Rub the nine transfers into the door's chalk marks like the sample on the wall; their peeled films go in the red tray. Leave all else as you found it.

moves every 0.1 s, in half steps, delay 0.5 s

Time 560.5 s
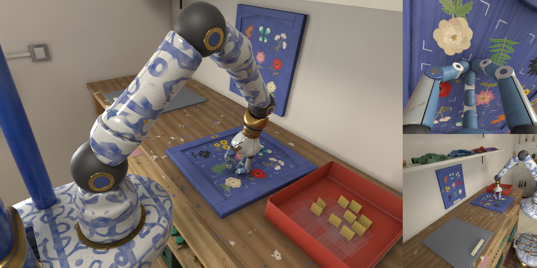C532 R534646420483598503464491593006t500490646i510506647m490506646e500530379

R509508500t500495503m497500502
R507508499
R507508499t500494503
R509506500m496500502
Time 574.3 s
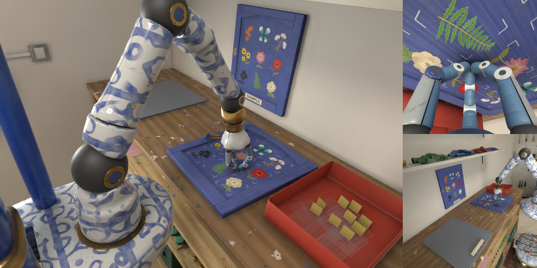C532 R535646425517599497566491575004t500491645i507506646m490506647e481525393

R492510498t500491504i507500502
R490510497i506501502
R489508499t500491504
R494502499t500491504i505501503
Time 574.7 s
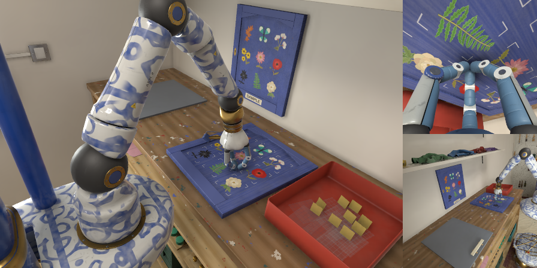C532 R533646425517598497566491574005t500491645i508504646m490506647e481525393

R496494498t500491504i505502503
R496490500499488502500i503502502
R490488501498476504500i498501499
R486492504499466506500t500505498i496500498
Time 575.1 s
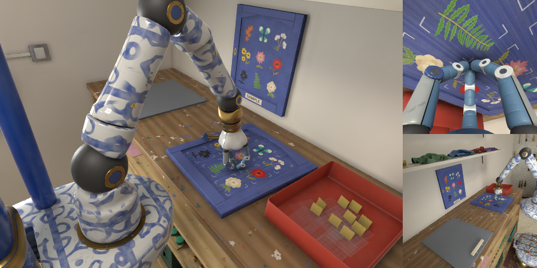C532 R532645425517599497566491574006t500490646i511504646m490506647e480524393

R484498505498462508500t500507497i496500498
R483500507498462508500
R483500507498464508500
R484500505500464509500
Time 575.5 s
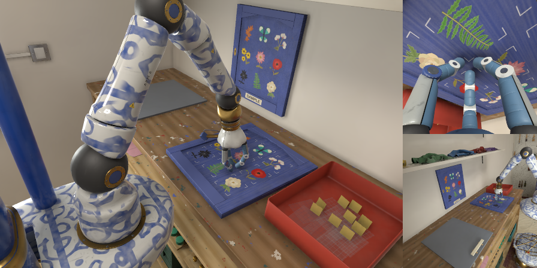C532 R531643425516599498560492580015t500481650i514506649m490506647e479523391

R484500505500462509500
R483500507500462509500
R483502507498462508500
R484502505498462508500
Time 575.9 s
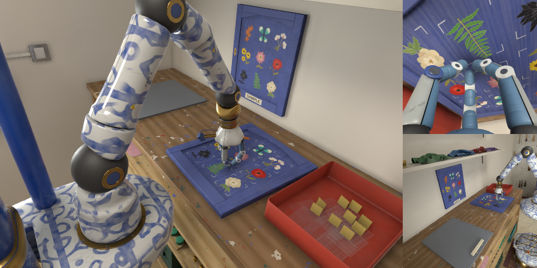C532 R527642426510599500537497593008t500488647i511506647m490506647e481522388

R484502505498466508500
R489500503499478506500
hold
hold
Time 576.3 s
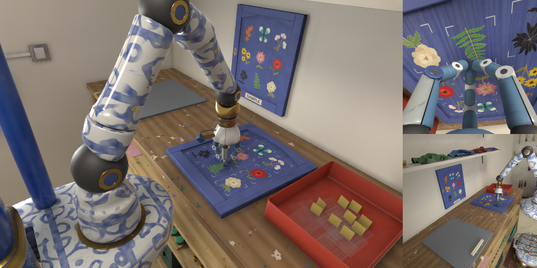C532 R523642428504600501511499599008t500488647i511506647m490506647e483522386

hold
R489514496
R481522494500502500500
R484524496
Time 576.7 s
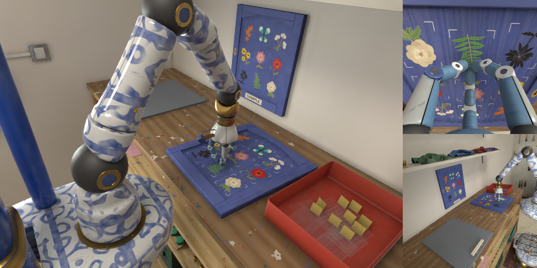C532 R521642428500600500494500600008t500488647i511506647m490506647e484523385

R495520497
R498514499
R500510500
Ri499499500
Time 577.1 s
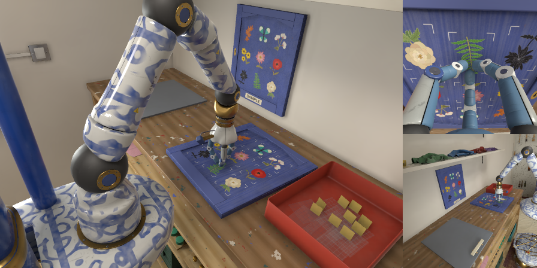C532 R519644428500600500494500600008t500488647i511506647m490506647e484523385

hold
hold
R501508503
R506506515e495500509
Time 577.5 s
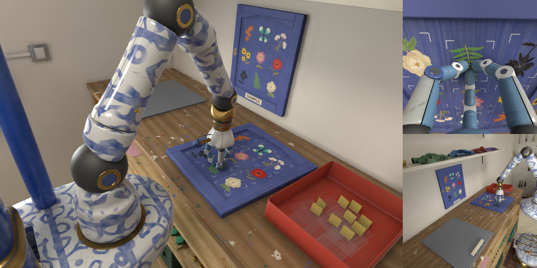C532 R518646427500600500495500600007t500489646i510506647m490506647e485523386

R508506527
R506506531
R498506524
R479506505
R461506483
R458506468
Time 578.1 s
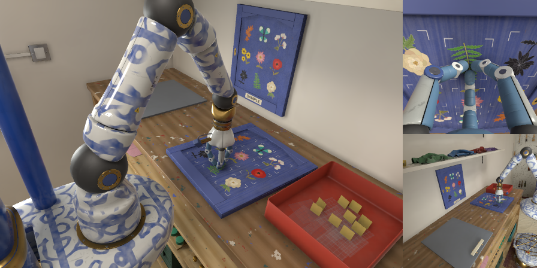C532 R520646431500600500495500600007t500488647i510505647m490506647e485524388

R473506467i501501500
R504506484
R533506507
R550506521
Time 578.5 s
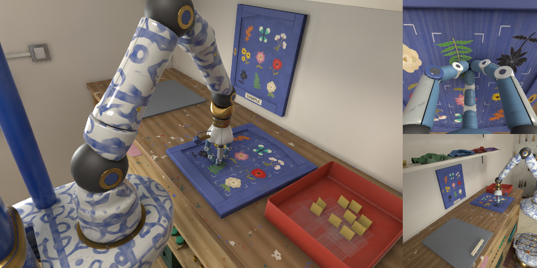C532 R515646430500600500495500600006t500489646i509505646m490506647e483523389

R549506522
R525506500t500498501
R499506477
R474506465
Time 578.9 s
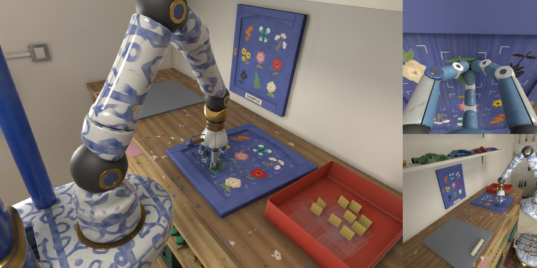C532 R515646428500600500495500600006t500489646i510506646m491506646e483523387

R459506466
R471506470t500497502
R497506476
R524506493
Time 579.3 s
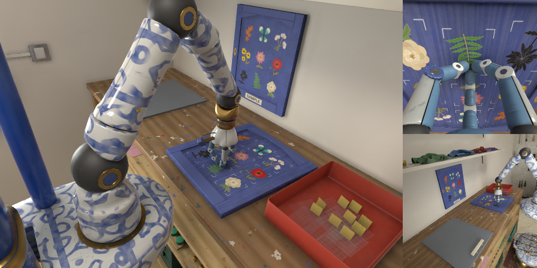C532 R520646427500600500495500600006t500490646i510506646m491506646e485524387

R542504514t500496502
R546500525
R541492525t500496501
R535484524
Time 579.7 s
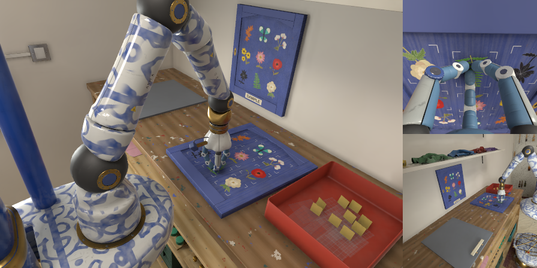C532 R516646422500600500495500600006t500490646i510506646m490506646e482521384

R536478531t500501499
R546488546t500503499
R557498559
R562504561
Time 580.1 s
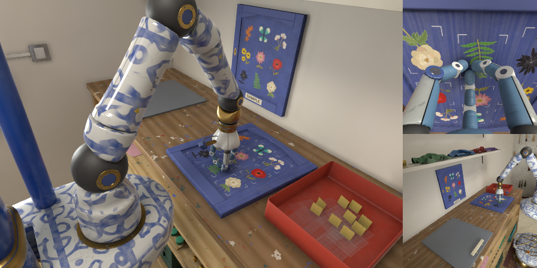C532 R525645426499600500495500600009t500487648i510506646m490506647e487524386

R559504559
R537504536
R515504515
hold
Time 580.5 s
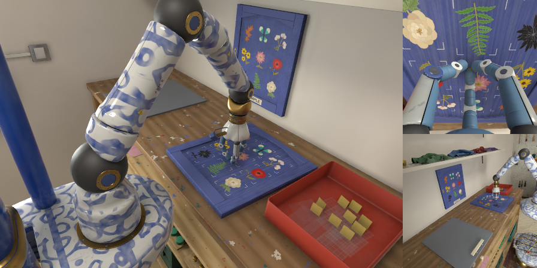C532 R534642435499600500495500600008t500488647i510506646m490506647e491528390

hold
R501502507504486497500
R499502515506472497500
R498504520507466495500
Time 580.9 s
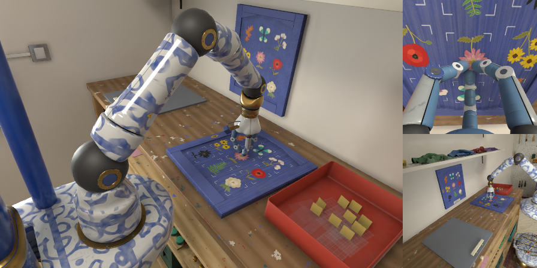C532 R542642443500600500495500600007t500489647i510506646m490506647e496535394

R500504521507464495500
R498504520506464497500
R501504519506464497500
R501504519507464495500
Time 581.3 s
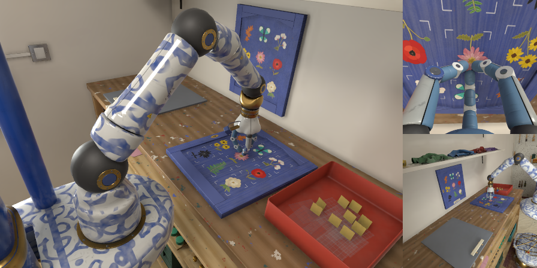C532 R542642444501600502485498599007t500489647i510506646m490506647e496535394

R500504521507466495500
R498504520507466495500
R498504520507464495500
R500502521507464495500
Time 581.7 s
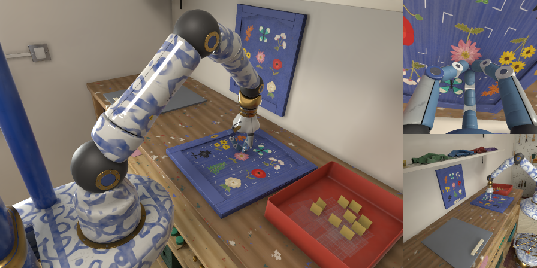C532 R542643449502600507460495592007t500489647i510506646m490506647e498535393

R501504519506466497500
R500506516505470496500
R499508513505476496500
R500510509504486497500
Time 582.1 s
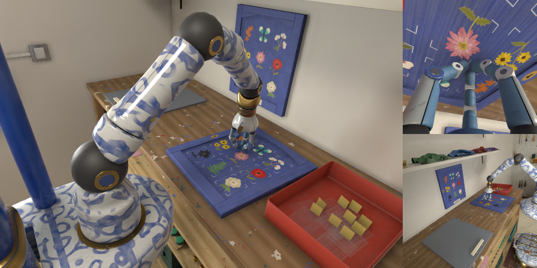C532 R542643453503599512438492578007t500489647i510506646m490506647e500536391

R501514503
R500516500
R498514499
R501510498
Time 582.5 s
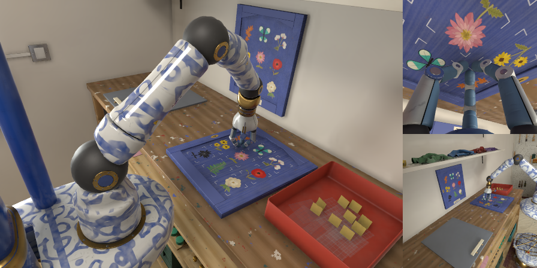C532 R542644457503599517422492562007t500489647i510506646m490506647e503538390

R500508496499502502500
R501508494
R502508492500504500500t500498501i501499501
R502508492t500497501
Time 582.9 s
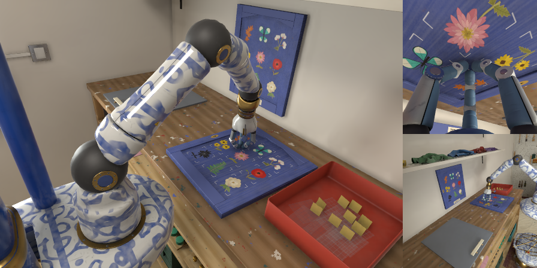C532 R542646457503598518421491560007t500489646i510506646m490506647e504539391

R502506492500504500500t500496502
R504506493t500495502
R504506493499504502500i503499501
R502508492t500495502i504499501
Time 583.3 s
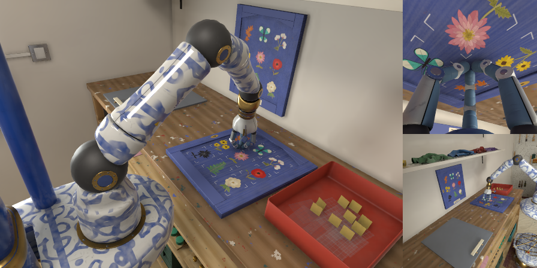C532 R542646457503598518422491561005t500491646i509507646m490506647e504539390

R502508492500504500500t500495502
R502508492t500494503
R502506492500504500500i505498502
R502508492t500494503
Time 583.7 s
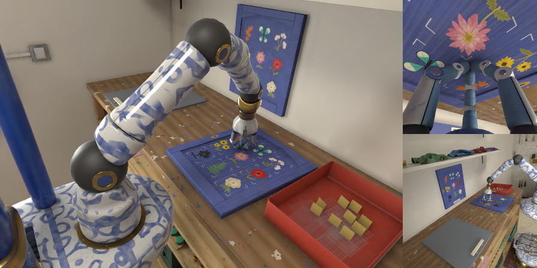C532 R543646456503598518423491563005t500490646i508506646m490506647e504538390

R502508492497504501500t500493503
R502508492
R504506493
R503500495500502500500
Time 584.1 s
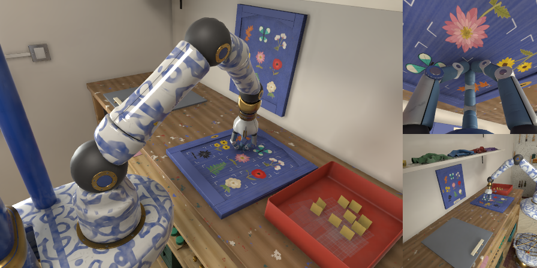C532 R543646454504598518424491565006t500490646i509505646m490506647e503538389

R501492498500504500500i504500501
R500488496499514502500i502501501
R500488491495524504500t500501499i498501499
R499494486493532505500t500504498i497501499
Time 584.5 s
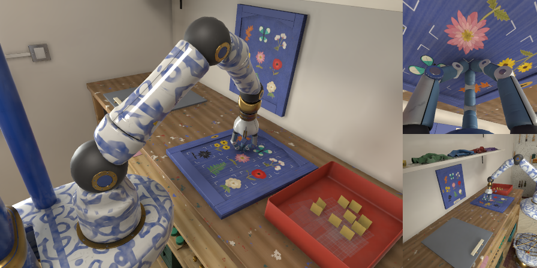C532 R544646453504599517425491566007t500488647i510505647m490506647e503538389

R497498485493536505500t500505498
R496500482493536505500
R496500482493536505500
R498500483493536505500
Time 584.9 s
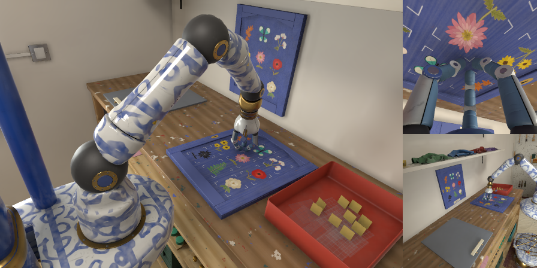C532 R544643452504599515432491573012t500484648i513505648m490506647e502536389

R498502483493538505500
R498502483493538505500
R498502483493536505500
R498500483492536507500
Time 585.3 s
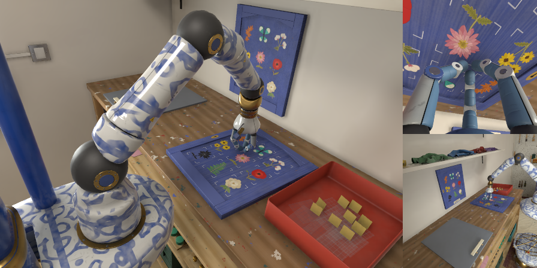C532 R543643448504599509453493588007t500488647i510506647m490506647e499535391

R498500483493534505500
R500502488495522504500
hold
hold
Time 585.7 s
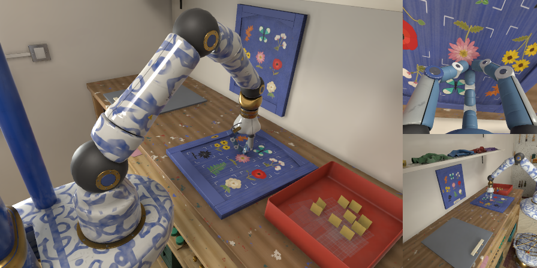C532 R543642444502600503482498598007t500489647i510506647m490506647e497534393

hold
R489512492
R482522483
R485524485500502500500
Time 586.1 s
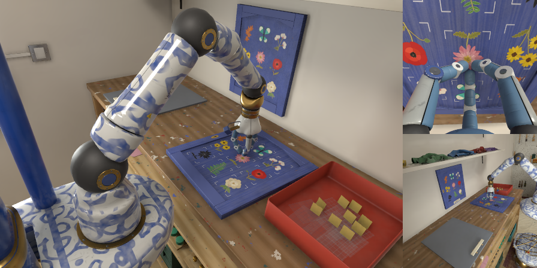C532 R542642442500600500495500600007t500489647i510506647m490506647e496535394

R494518494
R500514500
R500512500
hold
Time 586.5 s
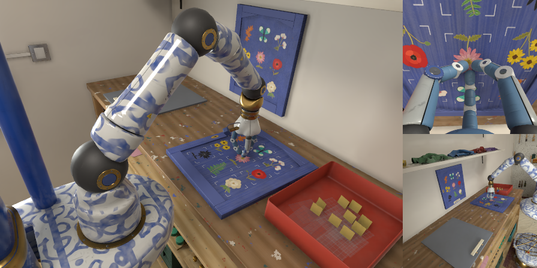C532 R541644441500600500495500600007t500489647i510506647m490506647e496534393

hold
R500510500
R501508503
R504508514i500501500
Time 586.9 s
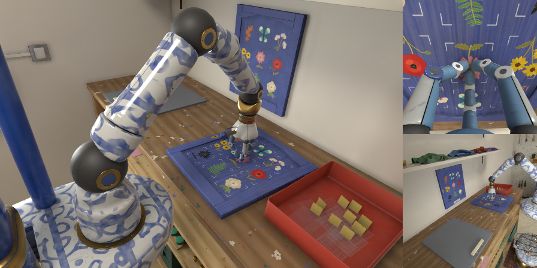C532 R540646440500600500496500600007t500489646i510505646m490506646e496534394

R508508527
R504508530t500499501
R495506522m500501501
R474508502
R459508482
R463508468m500501500
R482508467
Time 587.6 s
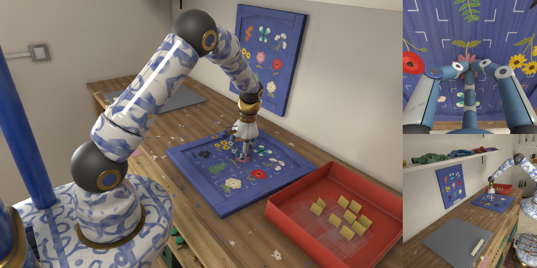C532 R541646443500600500496500600006t500489646i510506646m490505646e497536396

R512508486t500498501
R536506509i500499500
R551508519t500497502m498500501
R547508514t500497501
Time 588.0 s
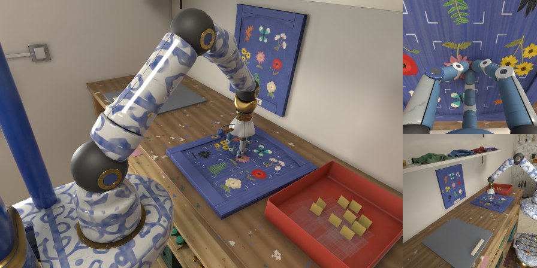C532 R536646442500600500496500600006t500490646i510506646m490506647e494533394

R519508494
R487508474t500496501
R462506465t500496502m498500501
R456506467t500496502
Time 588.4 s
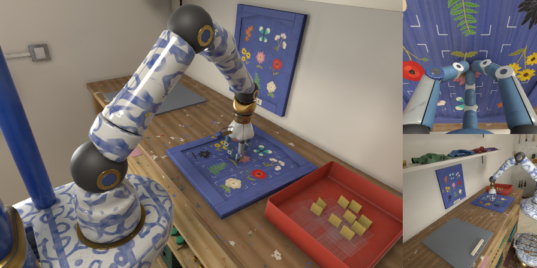C532 R539646441500600500496500600006t500490646i510506646m491506646e497535394

R483508477
R517508486
R543508505
R551506519
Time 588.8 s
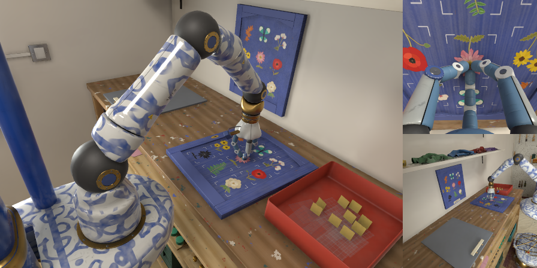C532 R541646439500600500496500600006t500489646i510505646m491506646e496533392

R540494522
R523482520
R490480531t500501500m501500500
R460486549t500502499
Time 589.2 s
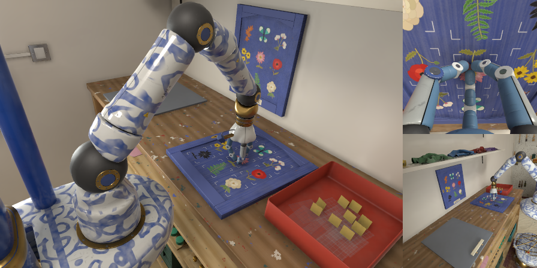C532 R539646435500600500496500600006t500489646i510505646m490506646e496533391

R443496562
R438500567t500502499
R436504567
R440504563
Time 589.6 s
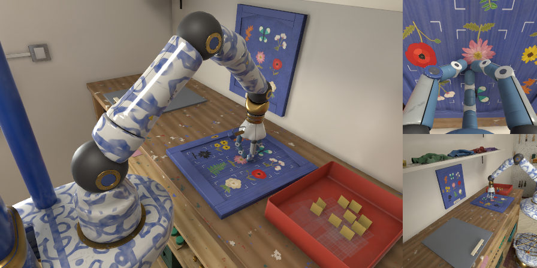C532 R546643439499600500496500600009t500486648i510505646m489506647e498535393

R463504539
R487502516
hold
hold
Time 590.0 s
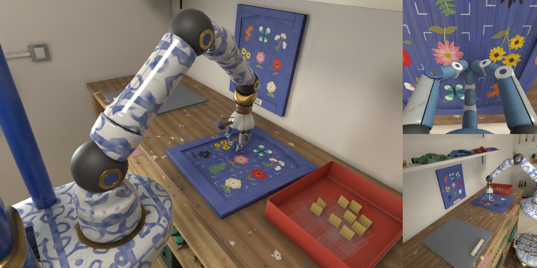C532 R534642452500600500496500600007t500488647i510505646m490506647e493536400

R487512499500498500500
R475522500
R478524502
R490520501
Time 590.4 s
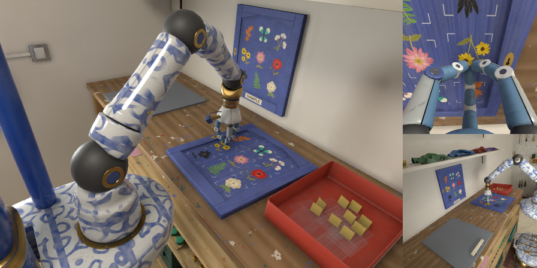C532 R528642459500600500496500600006t500489647i510505646m490506647e491536403

R500516500
R501516498m499500500
R500516500
R500518500
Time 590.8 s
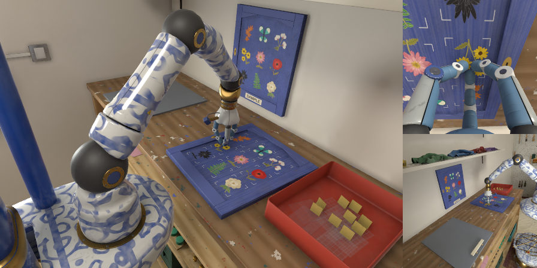C532 R525645460500600500495500600006t500489647i510505646m490506647e490536404

R502518496t500499501
R503518495
R506518494t500498501i501500501m498500501
R507518492t500497502
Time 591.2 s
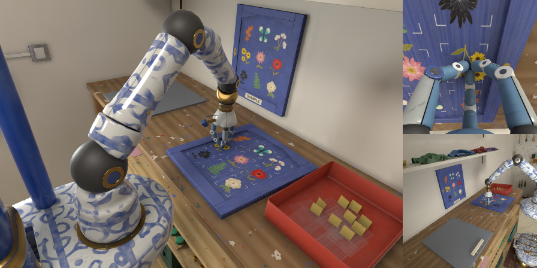C532 R524646460500600500495500600006t500489646i509505646m491506646e490537404

R508518490
R508518490t500496502
R508518490m497499502
Rt500494503i502500502m496499502
Ri502500502
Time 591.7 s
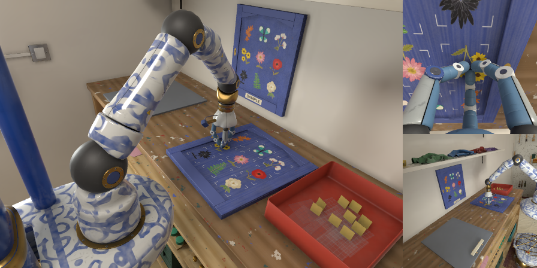C532 R525646459500600500495500600005t500491646i509506646m491506646e490537404

Rt500493503m495499502
Rm494499502
R506518494t500492503
R508518490i503500502
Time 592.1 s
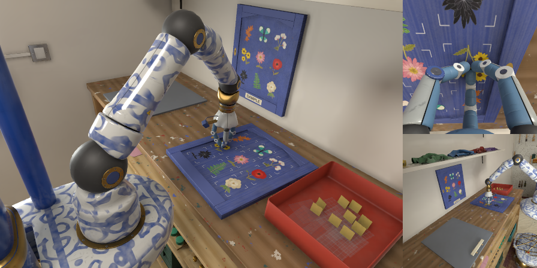C532 R525646459500600501495499600004t500491645i509506646m492506646e491536403

R508520489t500492503m495501502
R508520489t500493503m496501502
R508520490m496501502
Rt500493503i501498501
hold
Ri501497501m497501502
